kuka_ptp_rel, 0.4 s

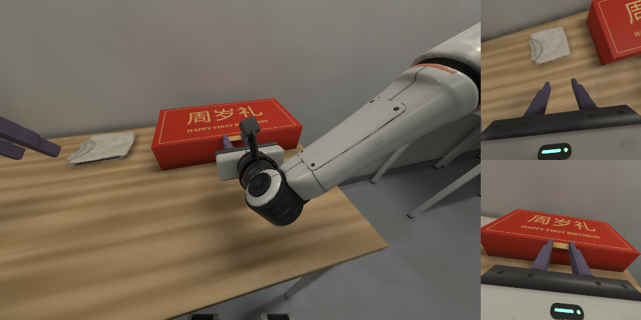R joints 122 9 -124 128 -155 79 129, 518 16 909, 93 24 -28, 25 -97 -1, 40. L joints 100 85 -60 121 95 -105 42, 392 401 971, 42 5 -91, 11 -99 0, 54. Torso joints 194. Base. Head 0 43. Camera 153 0 1169, 73 0 -68, 0 -100 0

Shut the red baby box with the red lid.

R: PTP_REL {A1 0.01, A2 -0.11, A3 0.10, A4 -0.04, A5 0.24, A6 0.13, A7 -0.07}
R: GRIP(54.7)
